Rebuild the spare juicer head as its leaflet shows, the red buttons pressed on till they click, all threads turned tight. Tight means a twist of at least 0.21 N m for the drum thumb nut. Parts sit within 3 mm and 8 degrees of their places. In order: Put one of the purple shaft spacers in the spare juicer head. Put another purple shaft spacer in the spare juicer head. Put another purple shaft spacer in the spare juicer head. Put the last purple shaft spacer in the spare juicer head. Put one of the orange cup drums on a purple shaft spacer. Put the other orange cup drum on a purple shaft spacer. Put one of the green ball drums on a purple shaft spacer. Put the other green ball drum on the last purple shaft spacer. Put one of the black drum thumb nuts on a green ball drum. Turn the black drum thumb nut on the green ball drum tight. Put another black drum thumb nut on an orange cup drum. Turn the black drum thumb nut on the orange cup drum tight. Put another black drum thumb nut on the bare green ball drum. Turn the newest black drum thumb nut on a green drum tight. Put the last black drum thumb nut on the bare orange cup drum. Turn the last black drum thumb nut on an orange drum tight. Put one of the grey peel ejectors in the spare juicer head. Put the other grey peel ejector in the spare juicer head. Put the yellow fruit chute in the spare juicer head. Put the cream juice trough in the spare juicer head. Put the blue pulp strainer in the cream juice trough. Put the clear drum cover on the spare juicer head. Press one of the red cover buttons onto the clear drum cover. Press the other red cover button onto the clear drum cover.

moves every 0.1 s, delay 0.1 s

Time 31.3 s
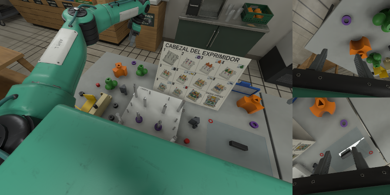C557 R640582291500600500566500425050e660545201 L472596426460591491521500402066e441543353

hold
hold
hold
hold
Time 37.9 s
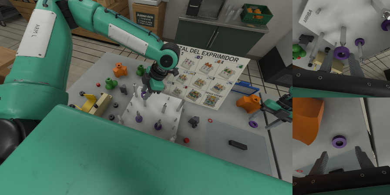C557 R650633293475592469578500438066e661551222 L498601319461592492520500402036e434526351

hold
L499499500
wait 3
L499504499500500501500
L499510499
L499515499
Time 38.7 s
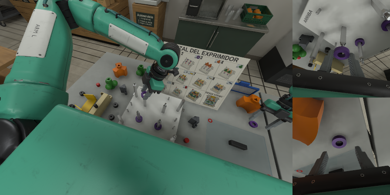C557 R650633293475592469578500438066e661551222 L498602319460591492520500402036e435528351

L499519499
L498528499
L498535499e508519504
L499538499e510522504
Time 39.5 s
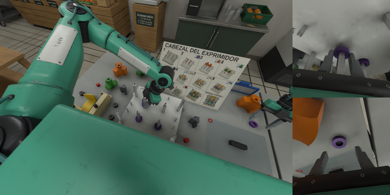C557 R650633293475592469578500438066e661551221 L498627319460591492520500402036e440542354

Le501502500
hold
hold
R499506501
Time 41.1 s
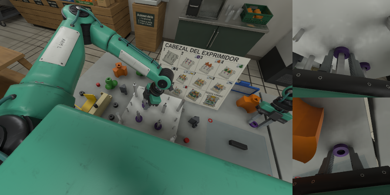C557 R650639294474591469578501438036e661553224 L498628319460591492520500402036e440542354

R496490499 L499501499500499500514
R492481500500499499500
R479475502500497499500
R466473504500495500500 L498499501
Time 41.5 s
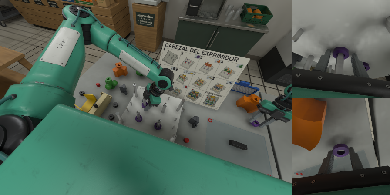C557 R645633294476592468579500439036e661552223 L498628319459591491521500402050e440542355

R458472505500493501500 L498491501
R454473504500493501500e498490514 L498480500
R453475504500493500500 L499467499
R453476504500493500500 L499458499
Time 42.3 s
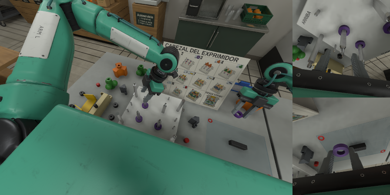C557 R606612298483592463591500458036e658545237 L497599321461591492521500402050e432526350

R450479505500493500500e489488535 L480472530501500495500
R450479505500493501500e487488536 L475485538501500494500
R451481505500493501500e485488537 L473495542501500494500
R451482505500492500500e482489540 L474501543502500494503
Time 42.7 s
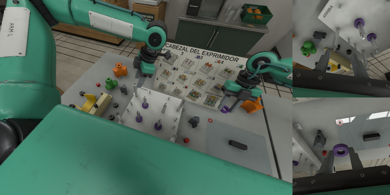C557 R585604300487591462595500468036e653539252 L488591336469595493521499402050e413525346

R451483505500492500500e479489541 L474505542502500494500
R451483504500493501500e476489540 L474508541502500494504
R450484505500493501500e474490540 L474510542502500494500
R450486505500492501500e470491541 L474512541502500494504
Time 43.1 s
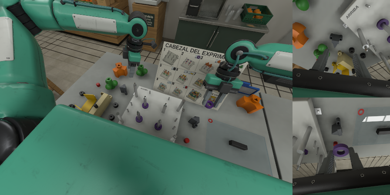C557 R564597303492591460598500480036e643533270 L476595355478597495521499402057e398530341

R450488505500492500500e466490541 L475514541503500494500
R449490505500492500500e463491540 L476514541503500494500
R449493504500492501500e461495538 L476515540502501493500
R450497504500493501500e460497535 L476517539502501494500
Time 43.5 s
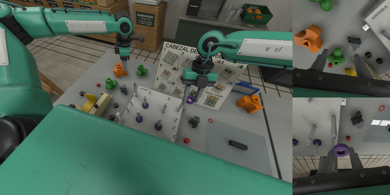C557 R542593305497591459600500492036e627529287 L466601373487599497520500402061e388537336

R454505504501493500500 L477519538502500494500
R460513504501494500500 L478520538502500494500
R474519502500496501500 L479521536502500494500
R489519500500498501500 L482521532502500495500e498511500
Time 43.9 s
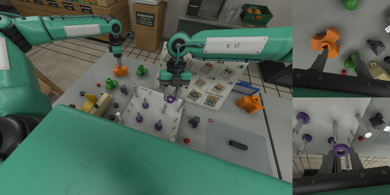C557 R525597307501591459600500501036e612532299 L455610390496600499520499402061e384543334

R498512499 L488518522502500497500e502506502
L494514512502500498500
R501499498 L498508505
hold
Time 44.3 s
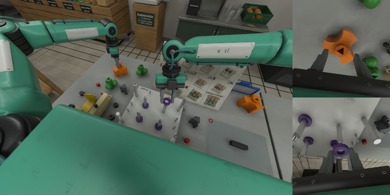C557 R524600307500591459600500502036e611533300 L451617397500600500520500402061e384545334

hold
hold
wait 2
R501499499 L502498499
R502500499 L503498498
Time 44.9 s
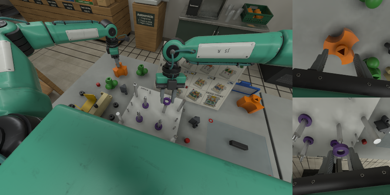C557 R524600307500591459600500502036e611533300 L451617397500600501520501402061e384545334

R503500498 L502498498
hold
hold
R500499499
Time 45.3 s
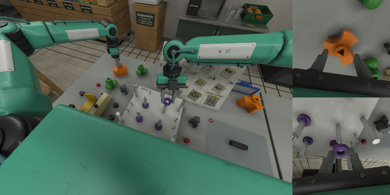C557 R525600306500591459600500502036e612534299 L452616397500600501520501402061e384544334

R500501499
R499505498e498501502
R499510497e497504503
R500515498500499501500e498509503
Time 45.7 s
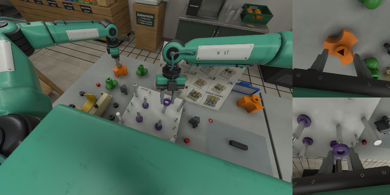C557 R524603306501591459600500502036e611535300 L452617397500600501520501402061e384545334

R501522498
R501530499
R501536499
R500539499e496520505
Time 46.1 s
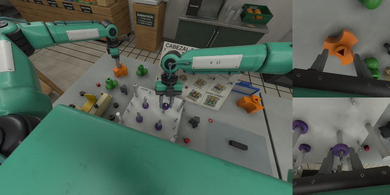C557 R524616306500591459600501502036e611542302 L452617397500600501520501402061e384545334

R501535499e496517504
R501526499e497514503
R500516498e498511502
Re499506501
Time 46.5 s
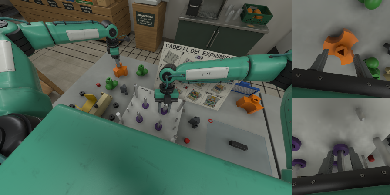C557 R524628306500591459600501502036e609549303 L452617397500600501520501402061e384545334

hold
hold
R501500499 L501507499
L501514499499500500500
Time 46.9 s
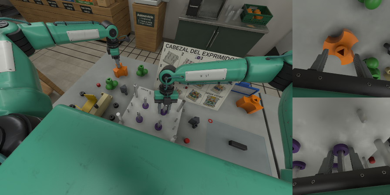C557 R524629306500591459600501502036e609549303 L452619397500600501520501402061e384545335

L500516498
L501513499
L501507499
hold
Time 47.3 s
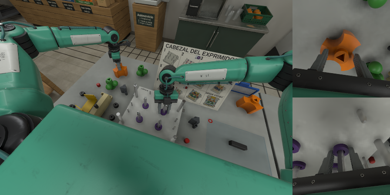C557 R524629306500591459600501502036e609549303 L452625397500600500520500402061e385548336

hold
L500498498500500500460
L500499498500500500460
L501499499501500500460
L501499499501500500467
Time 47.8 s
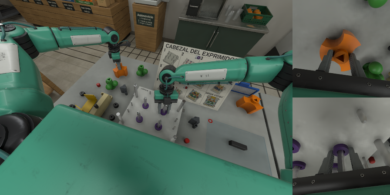C557 R524629306500591459600501502036e609549303 L452625397500600500520500402033e385548335

hold
hold
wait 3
R501500499500500500514 L501490499
L501480498
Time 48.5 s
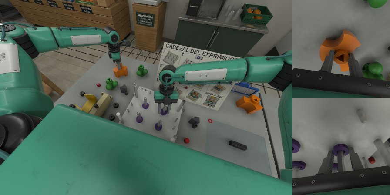C557 R524629306500591459600501502038e609549303 L452625397500600500520500402033e385548335

L505467493500501500500
R500497498 L509459485500503500500
R500489498 L514456478500506500500
R501478498 L517459472500507500500
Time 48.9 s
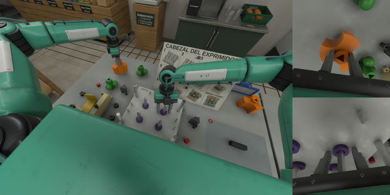C557 R524628306500591459600501502050e610548303 L454611393500600500517500401033e383543333

R501465499 L520462468500508500500e501485498
R501455499 L521466466500508500500e503485499
R506450499501501500500 L523468464499509500500e505487501
R513450501501502500500 L524471462499510500500e506488502
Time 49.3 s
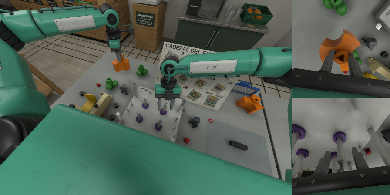C557 R525611306500591459600501502050e612538300 L463595379500600501505501400033e383536332

R527460502502504500500 L525473460500510500500
R541471504504506500500e534482471 L525475459500510500500
R550482505504507500500e539488466 L526477459500510500500
R553490506504508499500 L527479458499511501500
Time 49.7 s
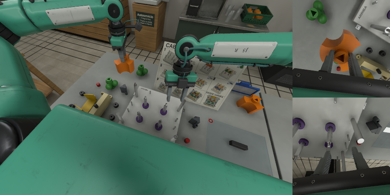C557 R538596308497593464600501495050e626529288 L473584363500600501490501400033e386531333

R554497506505508499500 L527482457499511501500
R554501506505508499500 L527484457500511500500
R554503505505508498500e530504462 L527487456500511499500e521486509
R553505505505508498504e526504463 L527490456500511500500e525484510
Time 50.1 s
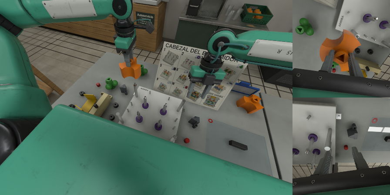C557 R561595312494596471598501483050e641531271 L484577345500600501474501403033e393525336

R552506506505508498500e524507464 L527495456500511500500e529486511
R553508506504508498503e521509466 L527502456499510500500e531490513
R553509506504508498500e518509467 L524512461499509500500e531496514
R552510506505508498503e516509469 L519521468499508500500e527501513
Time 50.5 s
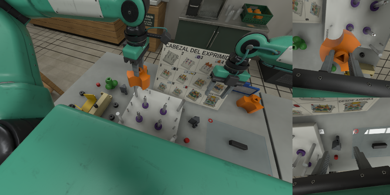C557 R584598315493597478596501471057e651534255 L496576326499600501459501409033e406520342

R552510507505508498500e513510471 L511524480499505499500e520506509
R552510506505508498500e511511474 L504520490500502499500
R551511506505508497500e509508476 L500511496
R551512506504508497500
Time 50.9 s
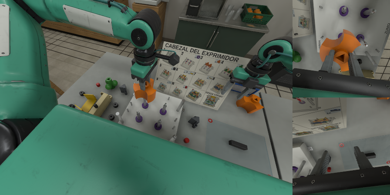C557 R607603318493599486591501459060e656539243 L500586319500600501453501412033e411522344

R552513506504508497500
R552514505504508497500
R551513506505508497500
R550513506505507497500
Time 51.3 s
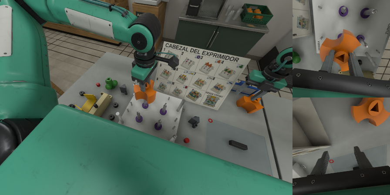C557 R631609321495600493586501448060e659543235 L500586319500600501453501412033e411522344

R549513506504507497500e502505493
R546513505503507496500e501504497
R536510504503506497500e500502501
R524507503502504498500
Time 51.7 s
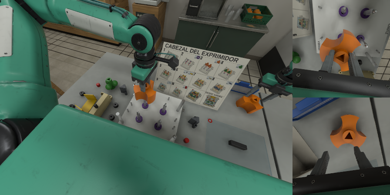C557 R652616324499600499580500440060e660545232 L500587319500600501453500411033e411522345

R512502501
R503499500501501499500
hold
hold
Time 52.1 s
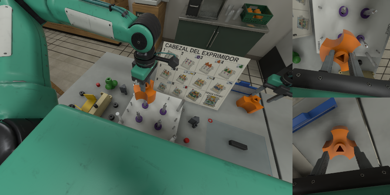C557 R657617324500600500578500437060e660545232 L500586319500600501453501411033e411522344

R498499500
hold
R497499500 L498500500
R496498501 L497500500
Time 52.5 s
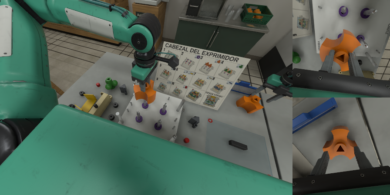C557 R656617325500600500578500437060e660545232 L500586319500600501453501412033e411522344

hold
hold
hold
L498503499500501500500
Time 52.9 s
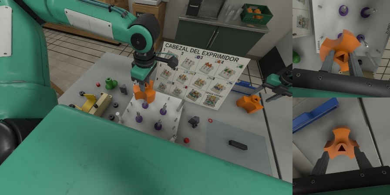C557 R656617325500600500578500437060e660545233 L500586319500600501453500412033e411522344

L498508498
L498513498
L499517499
L499524499
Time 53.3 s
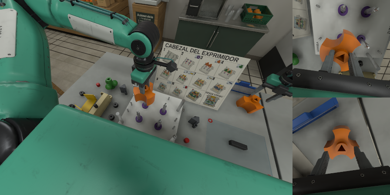C557 R656617325500600500578500437060e660545233 L500592319500600501453500412033e411526346

L499531499
L499534499500500500500
L498532499e504518506
L498524498e503512504
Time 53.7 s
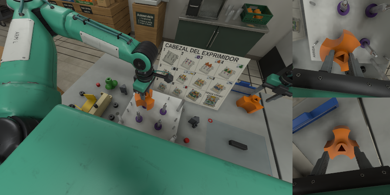C557 R656617325500600500578500437060e660545232 L499607319499600500453500412033e414534348

L499515498e502508503
L499507499e503503501
L499501499e502500500
R499499499
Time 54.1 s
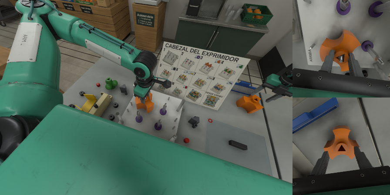C557 R656617325500600500578500437060e660545233 L499611319499600501453500412033e415535349

hold
R499500499
R499507499
R500515499
R500518499
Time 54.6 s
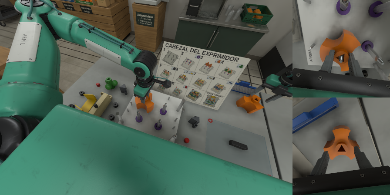C557 R656619325500600500578500437060e660546233 L499611319500600501453500412033e414535349

R499515499
R499507499
hold
hold
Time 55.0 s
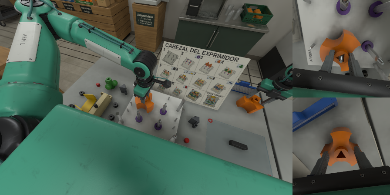C557 R656625325500600500578500437060e660548233 L499611319499600501453500412033e414535349

R498499499500500499460
R499499500500500499460
R499499500500500500460
R499499499500500500462
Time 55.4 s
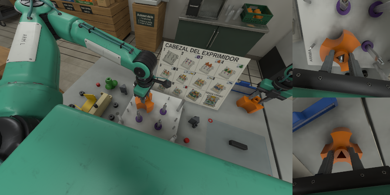C557 R656625325500600500578500437033e660548234 L499611319500600501453500412033e414535349

hold
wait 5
R499499498
hold
R500499499
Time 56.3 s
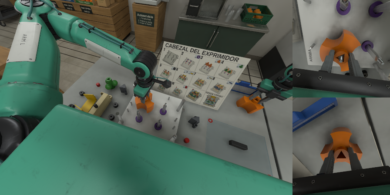C557 R656625325500600500578500437033e660548233 L499611319500600501453500412033e414535349

hold
hold
R499489499 L499500499500500500514
R498477499
R493462499501499500500
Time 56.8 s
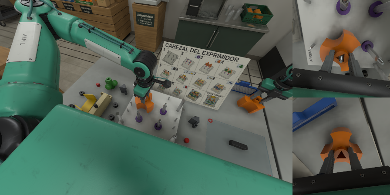C557 R656621325500600500578500437033e660547232 L499611319499600500453500412047e414535349

R488452498e499484498 L498498499
R480450497500498500500 L498490500
R473451497500497500500 L499481503
R466456496500497500500 L502474515
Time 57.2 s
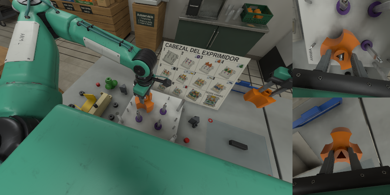C557 R649600324501600501580500440033e659540230 L499606320500600501453500412047e413533348

R460460495500496500500 L505473529
R456465494499495500500 L506482541
R453469494499495500500 L505493550500500500503e496502500
R450474494500495501500 L502501553e498503500
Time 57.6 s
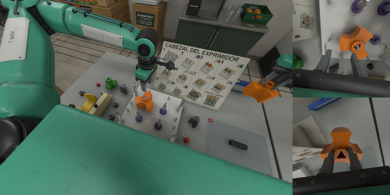C557 R631586321501600501583500445033e658535232 L502599337500600500453500412050e411531347

R448477494500495501500 L500505552501500500507
R447480493500495500500e493485518 L498508552
R446482493500495500500e492482519 L496510552501500500507
R445485493500495501500e490484523 L493513551
